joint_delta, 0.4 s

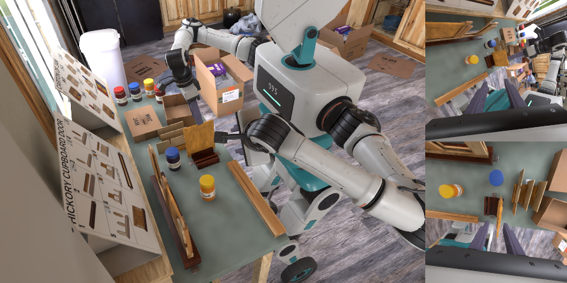R joints 100 56 -89 120 -69 97 -113, 333 -210 1003, -18 6 -98, -2 -100 -5, 40. L joints 118 67 -92 120 -38 72 -134, 323 112 1156, -11 -70 -71, -11 -70 71, 48. Torso joints 367. Base. Camera 594 627 1705, -26 -68 -69, -92 39 -4

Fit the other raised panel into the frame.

R508515482517491497474500 L500500500500499500501500 B500500500
